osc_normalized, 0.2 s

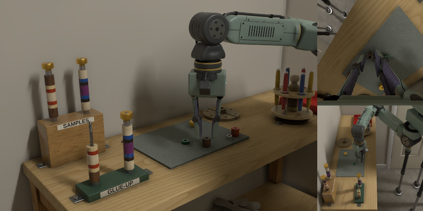R 588 -76 48, 0 0 -100, 96 26 0, 25. Camera 314 702 374, 44 -85 -30, -89 -45 -2

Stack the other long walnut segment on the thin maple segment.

[0.000, -0.001, -0.061, 0.000, 0.000, 0.000, 0.58]
